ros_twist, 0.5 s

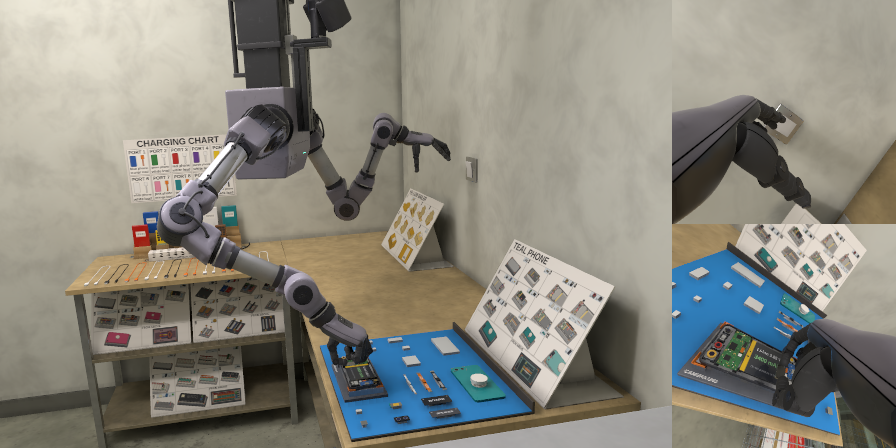R 288 -456 67, 0 0 -100, 98 18 0, 6, tips 15 30 108, 22 59 110, 5 43 68, -12 41 60, -27 38 55. L 480 345 444, 35 24 -91, -93 1 -35, 96, tips 15 12 123, 26 -105 124, 5 -106 125, -16 -106 122, -40 -102 103. Base. Camera 474 -1578 665, -18 96 -22, 98 17 -5

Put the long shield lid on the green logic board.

right_twist: {linear: {x: -0.034, y: 0.118, z: -0.029}, angular: {x: 0.02, y: 0.00, z: 0.01}}
right_gripper: {position: 0.000}
right_thumb: {thumb_x: 0.000, thumb_y: 0.000, thumb_z: 0.000}
right_index: {index_x: 0.000, index_y: 0.000, index_z: 0.000}
right_middle: {middle_x: 0.000, middle_y: 0.000, middle_z: 0.000}
right_ring: {ring_x: 0.000, ring_y: 0.000, ring_z: 0.000}
right_little: {little_x: 0.000, little_y: 0.000, little_z: 0.000}
left_twist: {linear: {x: 0.000, y: 0.000, z: 0.000}, angular: {x: 0.00, y: 0.00, z: 0.00}}
left_gripper: {position: 0.096}
left_thumb: {thumb_x: 0.000, thumb_y: 0.000, thumb_z: 0.000}
left_index: {index_x: 0.000, index_y: 0.000, index_z: 0.000}
left_middle: {middle_x: 0.000, middle_y: 0.000, middle_z: 0.000}
left_ring: {ring_x: 0.000, ring_y: 0.000, ring_z: 0.000}
left_little: {little_x: 0.000, little_y: 0.000, little_z: 0.000}
cmd_vel: {linear: {x: 0.000, y: 0.000}, angular: {z: 0.000}}
